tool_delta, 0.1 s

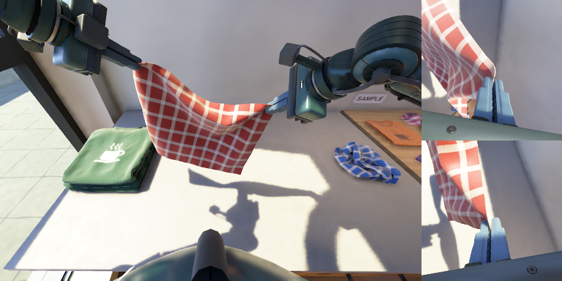R 152 204 353, -34 73 60, 16 -58 80, 2. L -166 103 371, 48 60 64, 16 -77 61, 2. Base. Head 0 41. Camera 1336, 0 66 75, 100 0 0

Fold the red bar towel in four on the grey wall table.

R502518479494488490498 L505488501501502491499 B500500500 E500500
